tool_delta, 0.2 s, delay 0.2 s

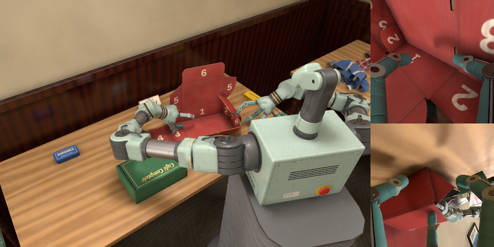R 286 942 1074, -75 64 -15, -39 -62 -68, 86, tips 0 -51 146, 44 25 147, -45 25 147. L 0 966 1115, 65 59 48, -43 81 -41, 68, tips 0 45 146, 39 -23 147, -30 -19 148. Base. Camera 1796, 0 67 74, 100 0 0

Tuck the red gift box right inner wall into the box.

R492516520503495494499t500500500i500500500m500501500 L500508508501500500514t500525500i499500500m503503499 B500500500
